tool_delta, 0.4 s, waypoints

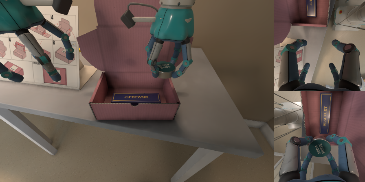R 69 145 252, -1 100 1, 71 0 70, 52, tips 0 -32 123, 33 0 123, 0 33 123, -32 0 123. L -194 114 213, -1 99 14, 73 11 -68, 87, tips 0 50 123, 50 0 123, 0 -50 123, -50 0 123. Base. Head -2 42. Camera 1100, 0 66 75, 100 0 0

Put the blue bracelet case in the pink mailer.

R524507586500499500485t500512497i482499495m504483495r515499495 L501500501500500500501t500500500i500500500m500500500 B500500500
